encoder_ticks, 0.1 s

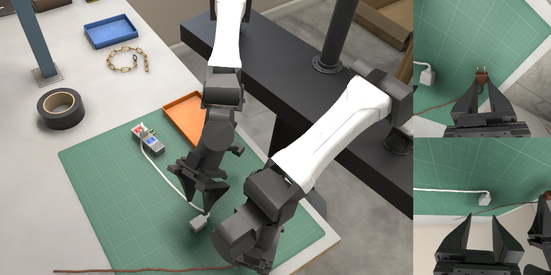R joints 45 60 49 30 108 31, 532 121 62, 67 22 -71, -17 98 14, 46. L joints 3 46 72 60 90 34, 484 251 34, 3 -1 -100, -52 85 -2, 21. Camera 787 445 783, -41 -48 -77, -77 64 1
2556,2728,2606,2387,3281,2402,46,2083,2571,2868,2733,3069,2439,21

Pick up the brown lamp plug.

2557,2747,2580,2391,3275,2405,45,2073,2524,2955,2696,3083,2568,11
